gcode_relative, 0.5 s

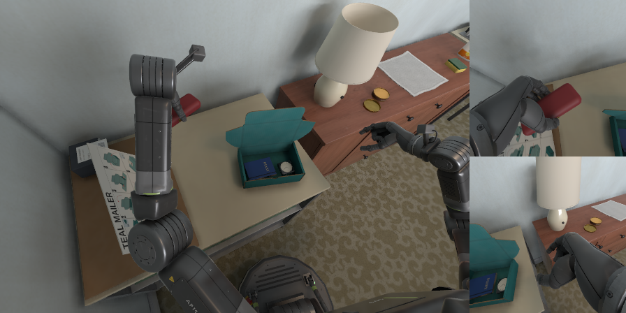R 506 -257 1040, 30 57 -76, 88 -47 0, 34, tips 15 13 124, 15 80 126, 6 44 74, -10 40 66, -22 39 59. L 635 339 1176, 2 -21 -98, -88 -47 8, 51, tips 15 -12 125, 21 -78 126, 5 -77 125, -12 -75 122, -28 -73 109. Base. Camera 211 286 1629, 48 -14 -87, -23 -97 4

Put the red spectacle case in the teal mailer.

T2 G91 G1 X-31.8 Y-87.0 Z-78.8 A0.6 B0.0 C-11.6 S35.6
